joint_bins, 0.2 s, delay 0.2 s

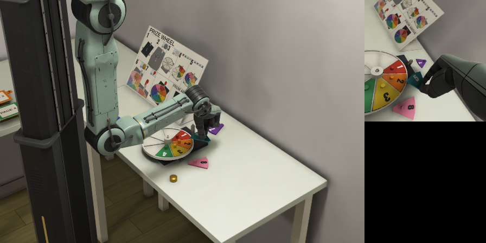R joints -53 -8 106 20 -66 -34, 274 383 98, 1 0 -100, 11 99 1, 0, tips 20 45 149, 21 70 150, 8 54 76, -13 51 68. Torso joints 811. Base. Camera 735 -1331 1367, -25 79 -56, 95 30 0

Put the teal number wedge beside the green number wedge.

123 126 132 142 107 94 0 128 128 128 128 128 128 128 128 128 128 128 128 128 128 128 128
